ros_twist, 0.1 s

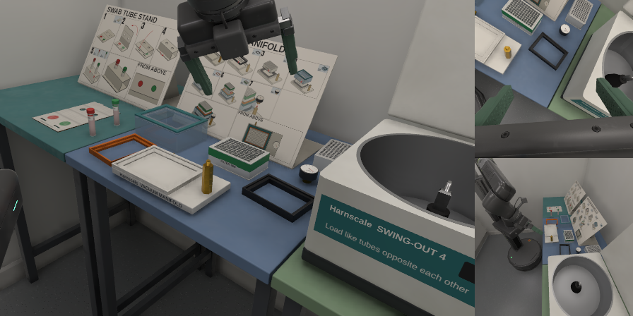R 538 -108 1138, 46 40 -79, 88 -32 35, 110. Base. Camera 368 -595 1281, 29 84 -47, 96 -28 9

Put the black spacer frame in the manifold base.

twist: {linear: {x: 0.068, y: 0.077, z: 0.005}, angular: {x: 0.68, y: -0.41, z: -0.87}}
gripper: {position: 0.110}
cmd_vel: {linear: {x: 0.000, y: 0.000}, angular: {z: 0.00}}
